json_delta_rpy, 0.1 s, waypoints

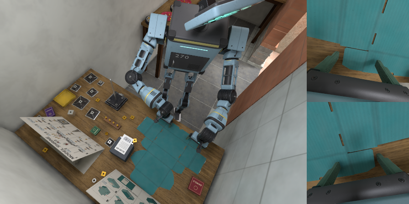R 475 -91 15, 4 4 -100, -45 -89 -5, 99. L 595 140 22, -3 -12 -99, -45 -89 12, 99. Base. Camera 958 -151 1116, -50 -4 -86, -17 98 6

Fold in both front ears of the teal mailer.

{"right": {"position": {"x": 0.1, "y": 0.2, "z": -6.1}, "rotation": {"roll": 1.3, "pitch": -0.7, "yaw": 0.1}}, "left": {"position": {"x": 0.2, "y": -1.2, "z": -7.0}, "rotation": {"roll": 0.1, "pitch": -0.1, "yaw": -0.3}, "grip": 0.91}, "base": {"forward": -0.1, "left": -0.2, "turn_left": 0.0}}
